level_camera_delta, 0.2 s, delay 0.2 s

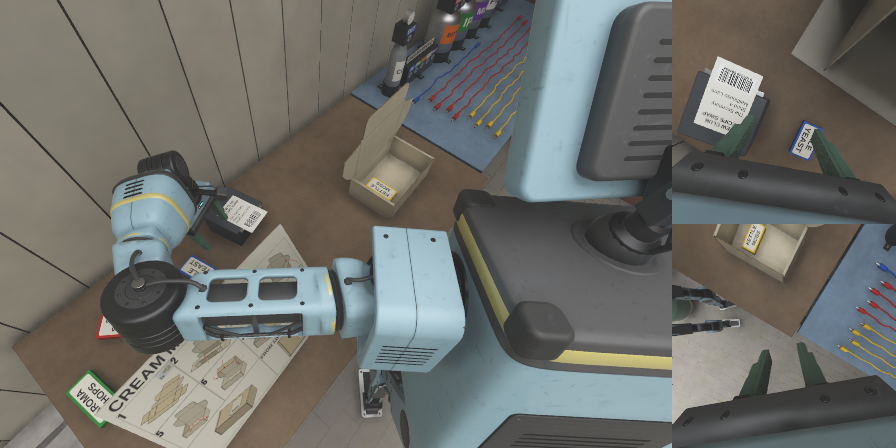R 547 526 701, -19 98 2, -6 -3 100, 36. L -247 729 407, 24 97 -7, -28 0 -96, 79. Base. Camera 858, 6 86 51, 100 -7 0

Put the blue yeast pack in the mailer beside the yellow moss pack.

R500500500 L443527452499523501500 B500500500
